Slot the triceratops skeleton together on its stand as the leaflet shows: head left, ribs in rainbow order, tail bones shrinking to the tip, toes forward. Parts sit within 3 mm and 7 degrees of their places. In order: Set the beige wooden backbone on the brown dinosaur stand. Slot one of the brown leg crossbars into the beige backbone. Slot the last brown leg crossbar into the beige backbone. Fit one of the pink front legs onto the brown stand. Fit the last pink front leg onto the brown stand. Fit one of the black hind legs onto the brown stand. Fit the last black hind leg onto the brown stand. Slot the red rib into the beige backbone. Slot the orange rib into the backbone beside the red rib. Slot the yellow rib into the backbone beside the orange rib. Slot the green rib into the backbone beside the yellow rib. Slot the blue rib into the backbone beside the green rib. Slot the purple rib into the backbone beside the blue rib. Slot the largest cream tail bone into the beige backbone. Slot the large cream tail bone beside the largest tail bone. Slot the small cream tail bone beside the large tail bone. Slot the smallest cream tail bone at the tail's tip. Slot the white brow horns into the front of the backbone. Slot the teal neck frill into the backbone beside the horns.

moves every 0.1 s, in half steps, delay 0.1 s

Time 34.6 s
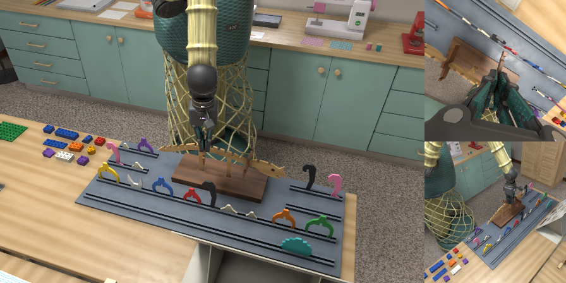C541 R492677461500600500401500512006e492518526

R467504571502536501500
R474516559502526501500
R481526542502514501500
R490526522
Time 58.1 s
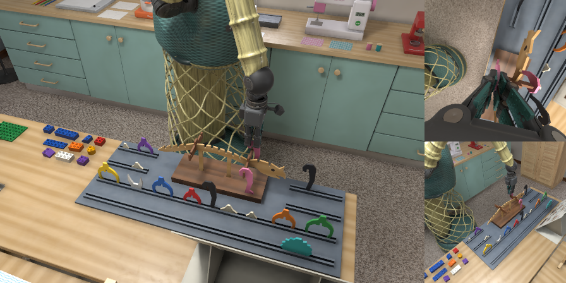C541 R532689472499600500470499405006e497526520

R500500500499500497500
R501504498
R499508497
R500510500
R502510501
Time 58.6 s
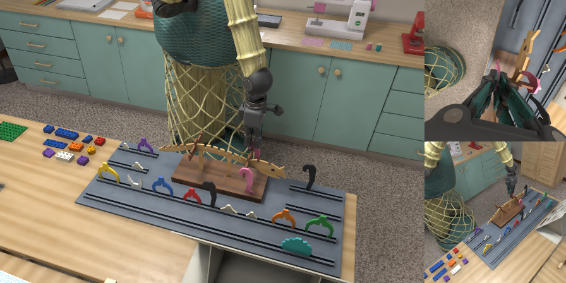C541 R532690471500600499470499405006e496527519

R499510502
R499510502
R500510500
R500512500
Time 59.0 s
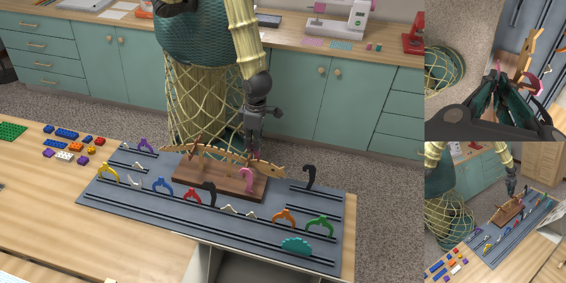C541 R532692472500600499470499405006e497528517

R500512500
R502510501501500503500
R502510501
R502510501501500504500
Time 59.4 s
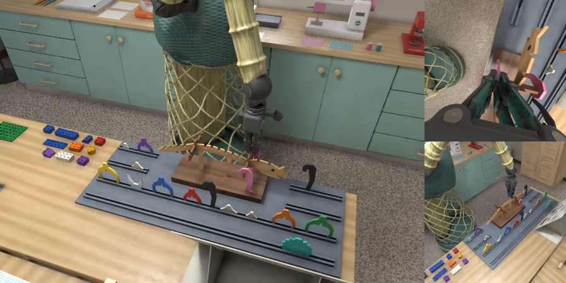C541 R532695472499600500470500405006e499530516

R500510500
R500508500501500503500
hold
hold
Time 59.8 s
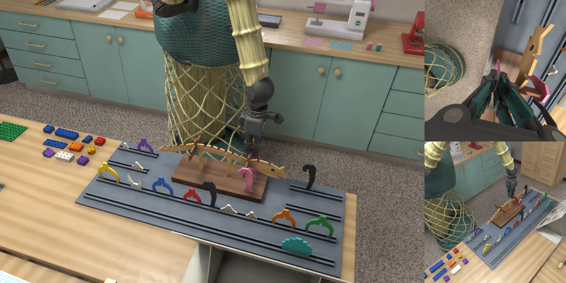C541 R533697471497600501470500405006e501532516

hold
R502500501500498500510
R502500501500500500506
R500500500500500500500
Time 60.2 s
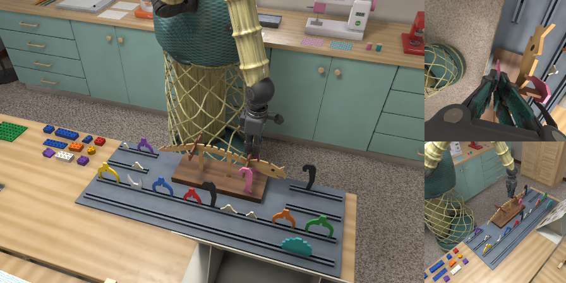C541 R533697471497600501470500405006e501532516

hold
R499492502
R500482500
R502466501
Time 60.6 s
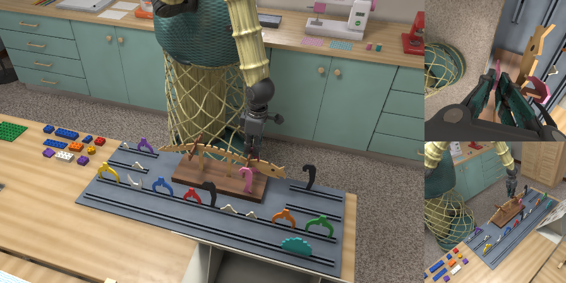C541 R533696471497600501470500405012e501532516

R502448501
R496440494
R482450483
R464468464
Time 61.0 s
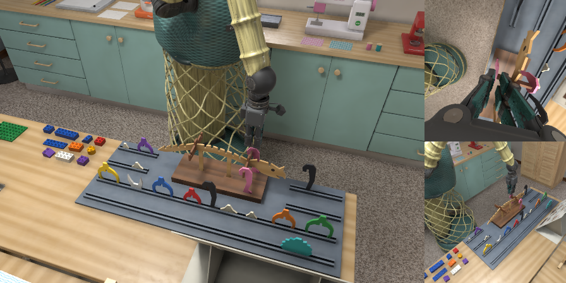C541 R532686471497600500470499405012e497525521

R445484443
R432494432501500498500
R425500428
R423504427498502499510
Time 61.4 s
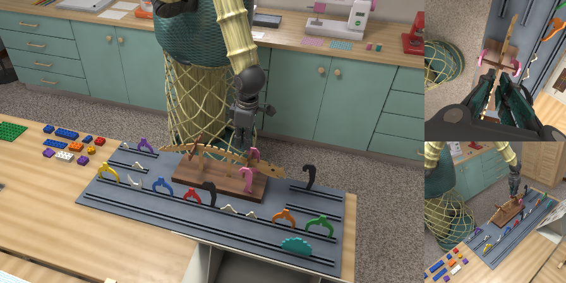C541 R520682458498600501470500405012e482525515

R425506428
R428510431498500499500
R430514434
R443520445
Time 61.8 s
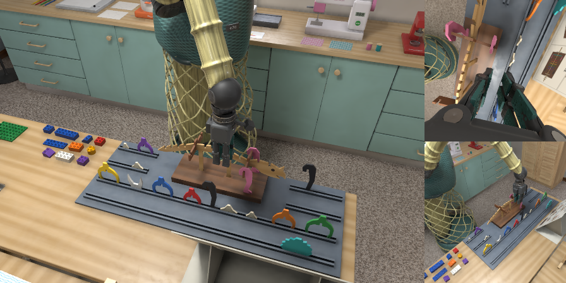C541 R503683443499600500470500405022e469531507

R460528461
R478528478
R492520491498500499500
R500512500
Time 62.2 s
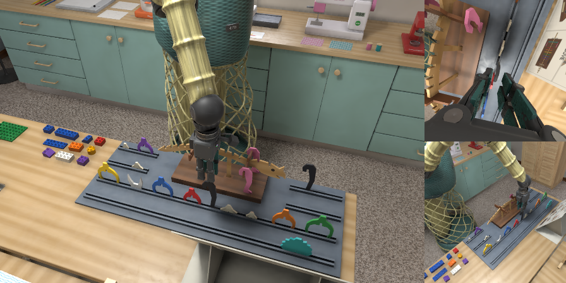C541 R496689436499600501470500405022e466536503

R502506501
hold
hold
hold
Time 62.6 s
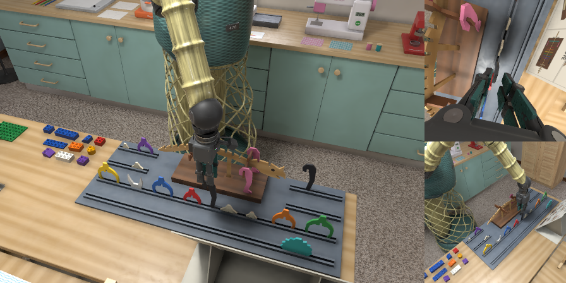C541 R496691435499600500470500405022e466537501

R499510502
R501524503
R502532501
R502530501
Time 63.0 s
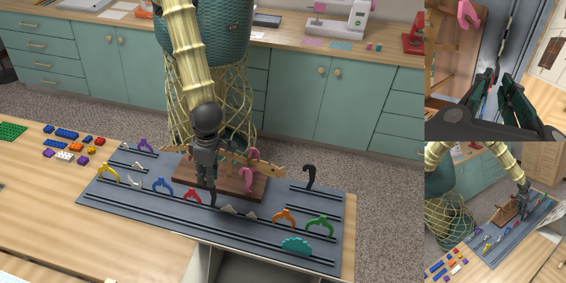C541 R496695435499600500470500405022e467539500

R499520502
R500510500
R500504500
hold
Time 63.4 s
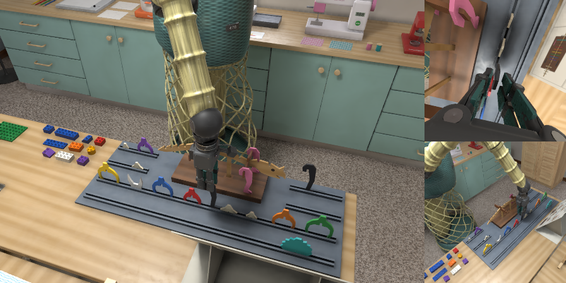C541 R496698435499600500470500405022e467541498

R501500503500500500478
hold
R500500500
hold
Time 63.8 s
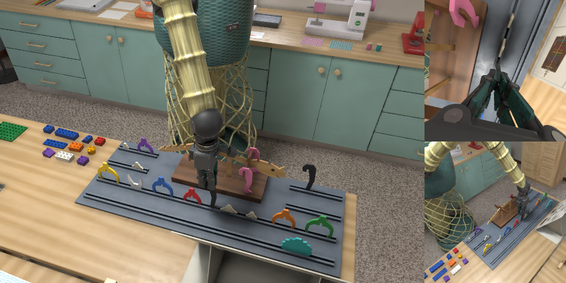C541 R496698435499600500470500405006e467541498

R500500500
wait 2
R500488500
R499474502
R495456513
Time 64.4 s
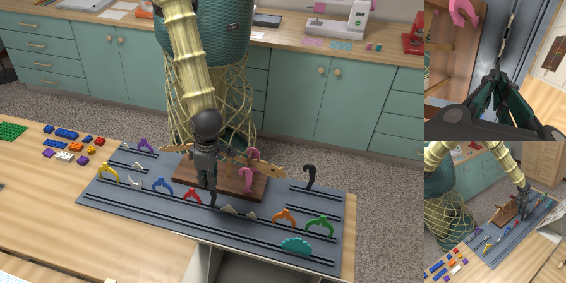C541 R496697435499600500470500405006e467541499

R488446530
R477446555502500501500
R465454577
R460462586
